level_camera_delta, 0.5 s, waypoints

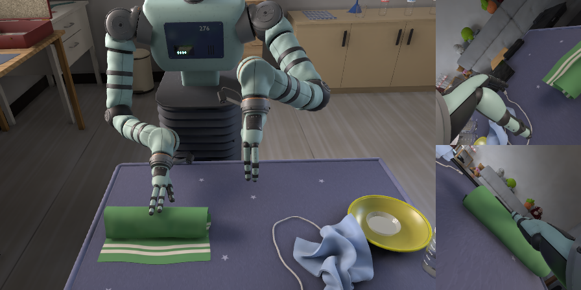R -164 630 677, -1 88 -47, -4 -47 -88, 25, tips 47 87 63, 22 121 81, 4 129 85. L 60 456 633, -1 100 -2, 3 2 100, 81, tips 13 11 103, 18 -89 104, 3 -90 105. Base. Camera 1317, -1 54 84, 100 3 0

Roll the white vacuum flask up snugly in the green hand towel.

R498506448500500500499t501499500i500500500m500500500 L500500500t500500500i500500500m500500500 B500500500
